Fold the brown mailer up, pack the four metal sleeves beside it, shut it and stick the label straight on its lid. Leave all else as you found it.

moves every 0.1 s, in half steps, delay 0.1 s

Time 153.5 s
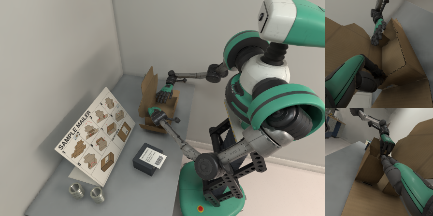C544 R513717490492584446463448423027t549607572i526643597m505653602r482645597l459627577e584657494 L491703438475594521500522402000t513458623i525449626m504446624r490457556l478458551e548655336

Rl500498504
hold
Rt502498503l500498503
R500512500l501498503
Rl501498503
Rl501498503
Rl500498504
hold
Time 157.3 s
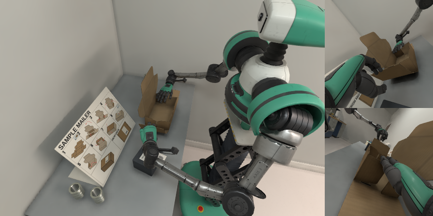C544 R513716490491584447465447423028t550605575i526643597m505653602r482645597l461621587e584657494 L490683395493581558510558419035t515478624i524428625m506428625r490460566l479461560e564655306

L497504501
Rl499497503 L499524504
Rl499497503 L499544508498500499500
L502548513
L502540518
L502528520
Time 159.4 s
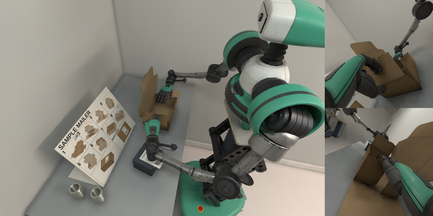C544 R513716490490584447465447423028t550605575i526643597m505653602r482645597l460623585e585657494 L494689416499567574501574433034t515478624i524429626m506428625r490460566l479461560e563663325

R503518499500500494500t501500500l499498502 L499502516503502499500t500508500i500490499m500492500
Rt500499500l499498502 L500502530506506500500t500513500i500483499m500487500
R503516499500500494500 L503504535506508500500t500511500i500483499m500489500
L503502535504506499500t500507500i500487499
R503516497l499497503 L501502534503506499500i500493499
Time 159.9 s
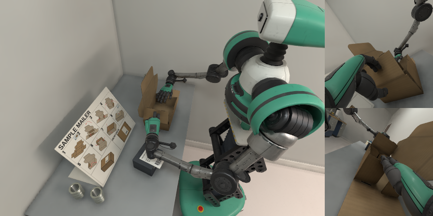C544 R513716490490584447465447423027t550606573i526643597m505653602r482645597l460622585e584657494 L495690421502564576499577436059t515489625i524414625m506417625r490460566l479461560e561663329

Rt503498502 L502504532502506501500
Rt502499502 L502504532499506502500i500499500
Rt502498502l499498503 L502504530496506501500i500502501
Rt500499502 L502504530494506500500i500503501
L502506530492506499500i500504501
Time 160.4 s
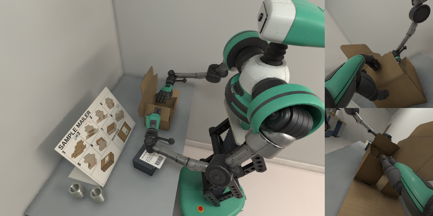C544 R513716490490584447465447423028t550606573i526643597m505653602r482645597l460622585e584657494 L496691429506564577495577436066t515492625i523408624m506414625r490460566l479461560e558662336

R504516499500500494500t501499502 L500506530489506501500i501504501
L499506527489504501500i501503500e483488507
Rl499496504 L500504519i500503500
L499502508497500501500i499500500m500501500
Lt500494500i499502500m500503500r500500499l500499499
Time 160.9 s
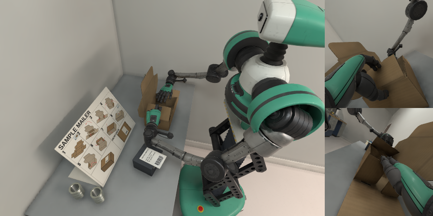C544 R513716490489584447465447422028t550606574i526643597m505653602r482645597l460623585e585657494 L497692436509569572492572431063t515492625i524414625m506414625r490460566l479461560e554660339

R503516497 Lt501492500i500503500m500504500r500500497l500500497
Rl500497504 L497502501498500499500m500504500
L498508506487502500500t500493500i500504500m500504500r500500497l500500497
Rl500497504 L499516510476504502500t500494499i500504500m500505499
L499520510472504503500t500494499i500504500r500499499
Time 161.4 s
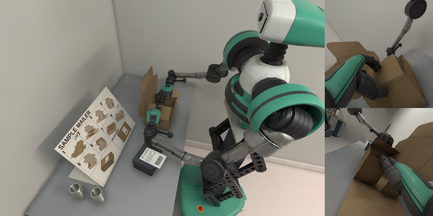C544 R513716490489584447465447422028t549605575i526643597m505653602r482645597l460623585e584657494 L497692436509572569491569429054t515486625i524417625m506418625r490460563l479461557e553659339

Rl500497503 L499522508472504503500t500494500i500503500m500506500l501500500
Rl500496504 L501522509471504505500t500495500i500503500m500505500
Rl500497503 L502522507469504504500i500503500m500506500
L500520506469504504500t501495499i500503499m500506499
Rl499497503 L501518504469504504500t501495499i500503499
